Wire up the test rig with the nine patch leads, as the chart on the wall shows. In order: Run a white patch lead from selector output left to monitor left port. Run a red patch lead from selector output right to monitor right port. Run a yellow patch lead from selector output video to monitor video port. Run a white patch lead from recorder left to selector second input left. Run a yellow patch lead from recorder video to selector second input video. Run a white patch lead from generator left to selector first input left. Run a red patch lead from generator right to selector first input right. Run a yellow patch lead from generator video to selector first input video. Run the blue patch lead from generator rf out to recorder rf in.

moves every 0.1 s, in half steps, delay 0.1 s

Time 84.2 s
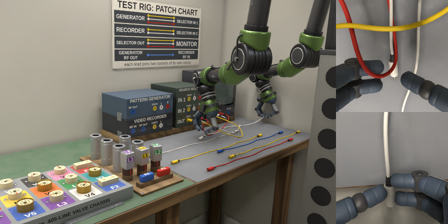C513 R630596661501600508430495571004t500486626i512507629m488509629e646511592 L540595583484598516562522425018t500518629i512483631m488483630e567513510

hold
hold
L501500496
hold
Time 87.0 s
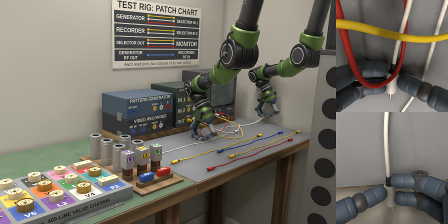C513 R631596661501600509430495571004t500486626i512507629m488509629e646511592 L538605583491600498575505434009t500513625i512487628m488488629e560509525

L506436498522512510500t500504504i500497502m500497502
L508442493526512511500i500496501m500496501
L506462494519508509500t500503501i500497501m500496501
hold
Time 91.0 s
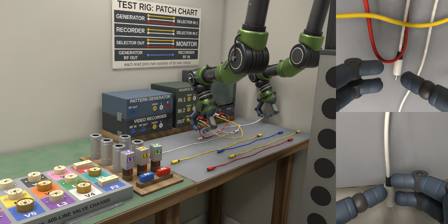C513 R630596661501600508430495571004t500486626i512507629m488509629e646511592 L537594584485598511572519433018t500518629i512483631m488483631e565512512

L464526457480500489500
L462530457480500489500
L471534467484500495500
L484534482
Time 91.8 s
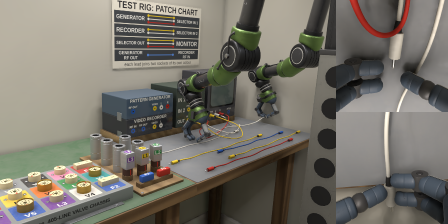C513 R630595661501600509430495571004t500486626i512507629m488509629e646511592 L531603575491600498572505431018t500518629i512483631m488483631e560511519

L542502541t500501501
L543502543t500502502
L533502532
L520502517
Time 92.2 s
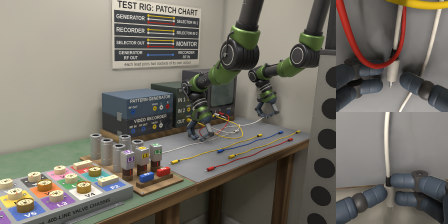C513 R630596661501600509430495571004t500486626i512507629m488509629e646511592 L537604582491600498572505431017t500517628i512483631m488483631e560509524

L508508506t500503503
L504516501
Lt500504503
L502516501
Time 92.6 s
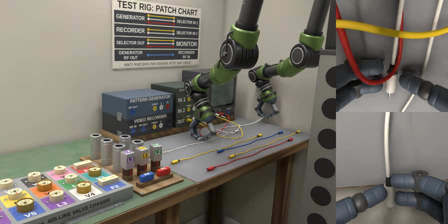C513 R631595661501600509430494571004t500486626i512507629m488509629e646511592 L538604583492600498572505431016t500516627i512482630m488483631e560509525

Lt500505504
Lt500506505
Lt500506506
hold
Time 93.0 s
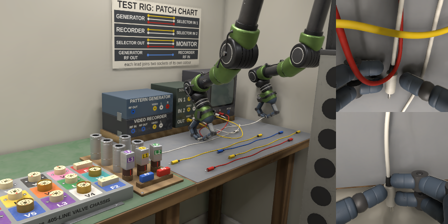C513 R630595661501600509430494571004t500486626i512507629m488509629e645511592 L538604583492600498572504431016t500516627i512483630m488483631e559509525

Lt500506507i500500501
Lt500507507
L502504501
L502484501503498503500t500508507
L502464499511498507500t500508507
L505446496522498512500t500507505
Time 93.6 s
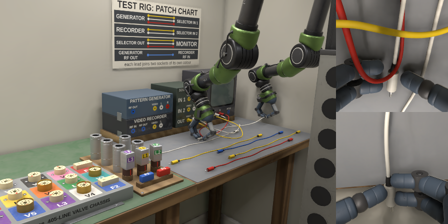C513 R630596661501600508430495571004t500486626i512507629m488509629e646511592 L538602584491600499573506431022t500522633i512483631m488483631e561510523

L505442494527500513500t500500499
L504460493520500511500t500496496
Lt500495495
L499494498
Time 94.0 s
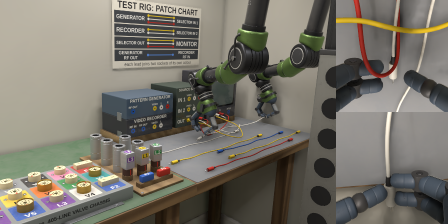C513 R631595661501600509430494571004t500486626i512507629m488509629e646511592 L538595583485598511572518433021t500521632i512483631m488483631e565512513

Lt500498498
hold
hold
hold
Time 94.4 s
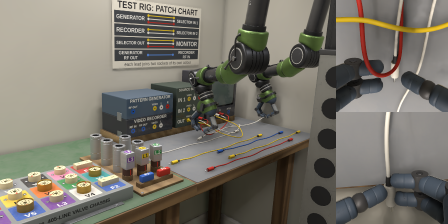C513 R630596661501600508430495571004t500486626i512507629m488509629e646511592 L538595584485598511572519433019t500519629i512483631m488483631e565512512

L499508496494496495500
L496518499487492491500
L494526500480488489500
L492528502480486489500
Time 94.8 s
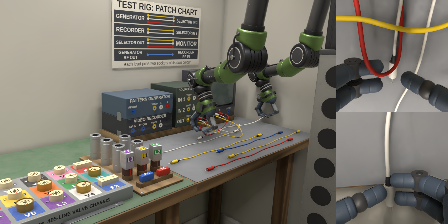C513 R631595661501600509430494571004t500486626i512507629m488509629e646511592 L538596583487599507574514434019t500519629i512483631m488483631e564512514

L496532499485490492500
L498534499
L501530496
L501522496
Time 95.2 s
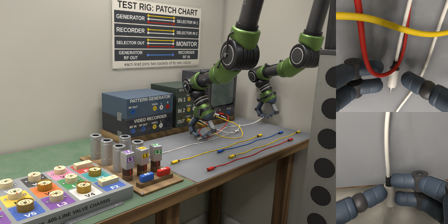C513 R630596661501600509430495571004t500486626i512507629m488509629e646511592 L537603583491600498578505438019t500519629i512483631m488483631e560510524

L499512496
L496504495
Lt500500501
L494504494
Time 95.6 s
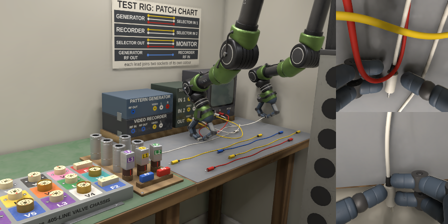C513 R631596661501600509430494571004t500486626i512507629m488509629e646511592 L537604583492600498578505438018t500518628i512483631m488483631e560509524

Lt500501502
hold
L498510494
L498518494t500501502
